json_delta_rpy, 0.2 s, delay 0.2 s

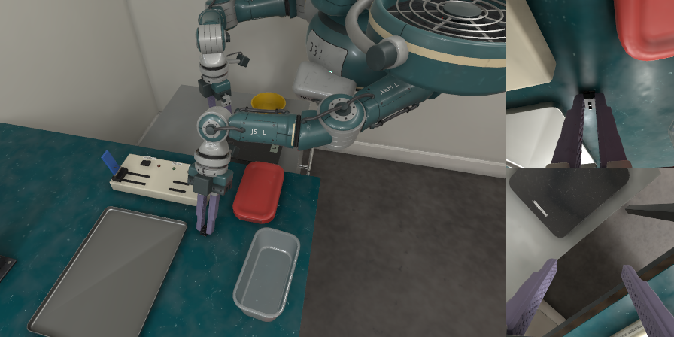R 348 -127 52, 0 0 -100, 0 100 0, 80. L 519 128 16, 34 25 -91, -60 80 0, 12. Camera 610 494 600, -33 -58 -74, -86 52 -2

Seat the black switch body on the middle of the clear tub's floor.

{"left": {"position": {"x": -1.6, "y": 5.6, "z": 28.8}, "rotation": {"roll": 0.0, "pitch": 0.0, "yaw": 0.5}, "grip": 0.12}}
